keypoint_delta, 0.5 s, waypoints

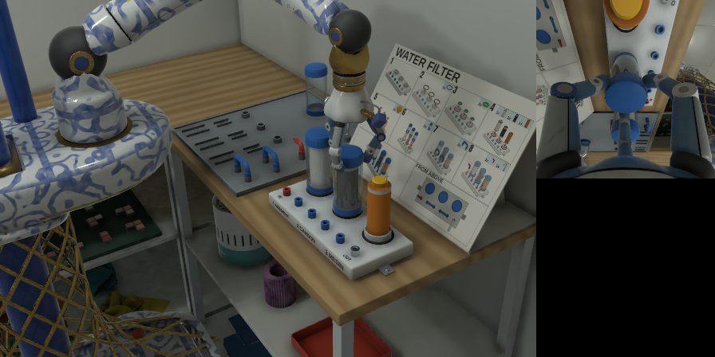R 119 624 1089, 0 100 0, -100 0 0, 54, tips 0 -34 146, 30 18 146, -32 16 146. Base. Camera 782, -3 52 85, 100 6 0

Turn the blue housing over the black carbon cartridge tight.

R499501499502500518498500479t500497500i502501500m498502500 B500500500
